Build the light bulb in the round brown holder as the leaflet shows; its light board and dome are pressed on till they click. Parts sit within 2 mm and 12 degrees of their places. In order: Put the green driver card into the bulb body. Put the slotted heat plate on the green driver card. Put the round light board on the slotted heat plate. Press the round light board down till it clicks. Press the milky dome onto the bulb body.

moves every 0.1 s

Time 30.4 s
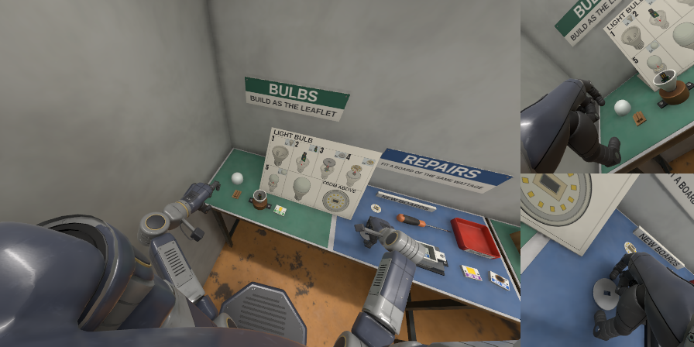C551 R607672313501600500545499589037t515511613i515583614m506544574r490540566l479539560e550631229 L456638336521588542460547421037t515489613i515418614m506457574r490460566l479461560e477624237

R500505499t501506494i501495493
hold
R500504500i501496495
R500501500t499500500i500500501
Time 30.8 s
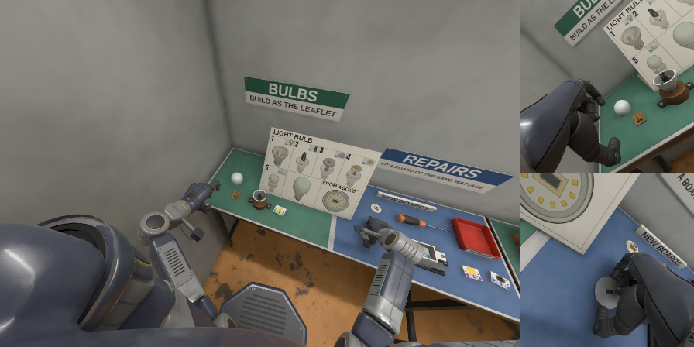C551 R606674313500600500545500589030t516516607i516579608m506544574r490540566l479539560e549631228 L456638336521588542460547421037t515489613i515418614m506457574r490460566l479461560e476624237

R499500499t500501501i500498501m500500498r500500498l500500498
R499501499m500500497r500500497
Rt500502499i500497499m500500497r500500497l500500497
Rm500500497r500500497
hold
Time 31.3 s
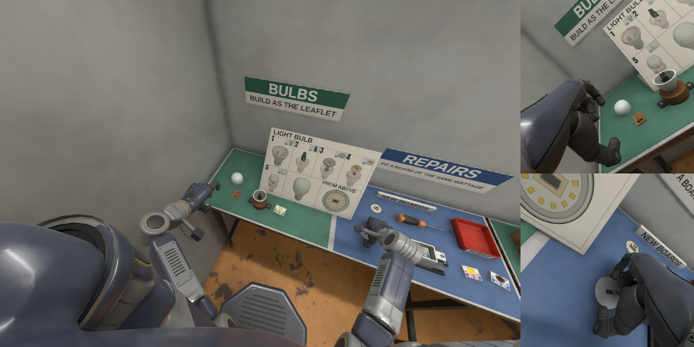C551 R606674313501600501545499589030t516516607i516579608m506544570r490540563l478539557e549631228 L456638336521588542460547421037t515489613i515418614m506457574r490460566l479461560e476624237

Rm500500498r500501498l500501498
hold
R500497499
R500494499
R500491499
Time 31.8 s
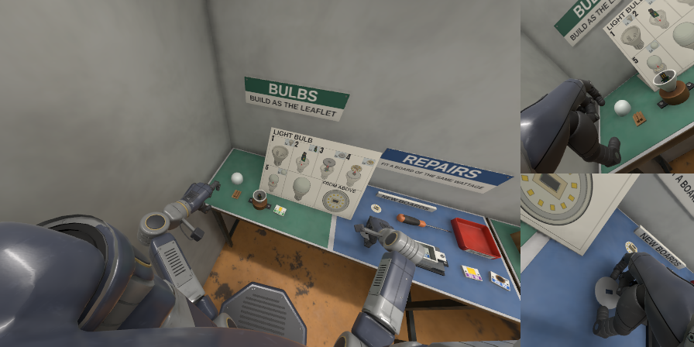C551 R606673313500600500545500589030t516516607i516579608m506544569r490541561l478541555e549631228 L456638336521588542460547421037t515489613i515418614m506457574r490460566l479461560e476624237

R499489499
R499485499
R500480499
R500471499500501500500
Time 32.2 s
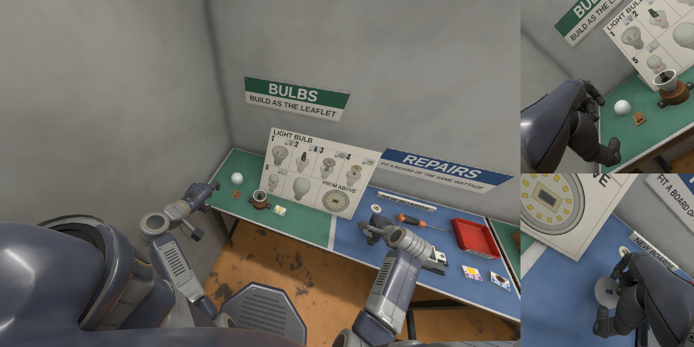C551 R606667313500600500545499589030t516516607i516579608m506544569r490541561l478541555e549631229 L456638336521588542460547421037t515489613i515418614m506457574r490460566l479461560e476624237

R499461499500502500500
R495454501500503500500
R487454503500503500500
R472465508500503500500
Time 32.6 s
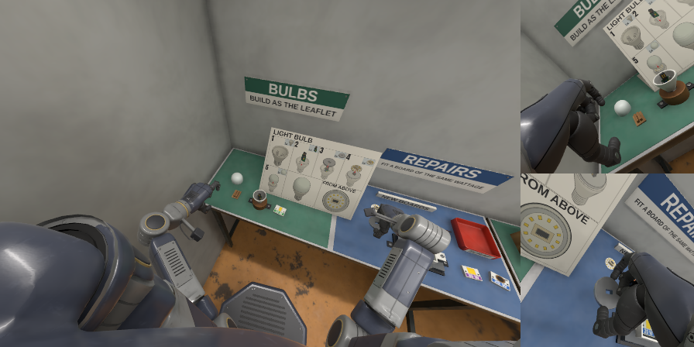C551 R602647314501600501549499587030t516516607i516579608m506544569r490541561l478541555e549631235 L456638336521588542460547421037t515489613i515418614m506457574r490460566l479461560e476624237

R459480513499504500500
R452491515499504500500
R450497515500503500500
R449500515500503501500
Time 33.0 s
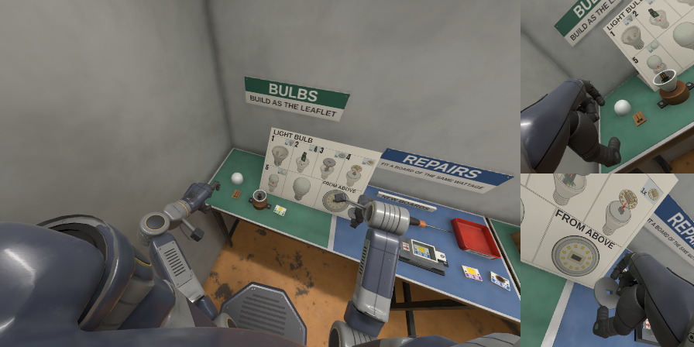C551 R584643320501600500553500585030t516516607i516579608m506544569r490541561l478541555e550631234 L456638336521588542460547421037t515489613i515418614m506457574r490460566l479461560e477624237

R449501516500503501500
R450501516500503500500
R450500516500502500500
R449500516500502501500
